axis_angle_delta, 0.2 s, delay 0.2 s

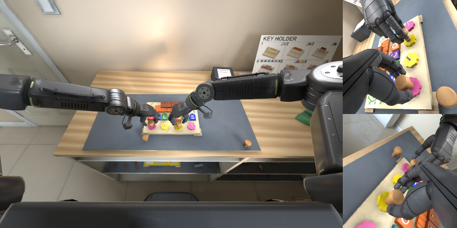R 444 -34 67, 0 0 -100, -10 100 0, 29, tips 13 18 105, 20 60 105, 6 60 105, -8 34 52, -19 33 47. L 443 96 66, -1 1 -100, -45 89 2, 30, tips 13 -18 105, 20 -60 106, 6 -60 106, -8 -33 54, -18 -33 48. Base. Head 0 54. Camera 127 0 569, 59 0 -81, 0 -100 0

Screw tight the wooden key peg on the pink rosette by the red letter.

right position: 0.0 0.1 0.0; rotation: 0.01 0.00 1.00 45.4; thumb: -0.1 0.0 0.0; index: 0.0 0.0 0.0; middle: 0.0 -0.1 0.1; ring: 0.0 0.0 0.3; little: 0.1 0.0 0.1
left position: 0.1 -0.1 0.1; rotation: 0.00 -0.02 1.00 46.1; gripper: 3.0; thumb: 0.0 0.1 -0.1; index: 0.0 0.0 0.0; middle: 0.0 0.0 0.0; ring: 0.0 0.0 0.1; little: 0.0 0.0 0.1
base: 0.0 0.0 0.0
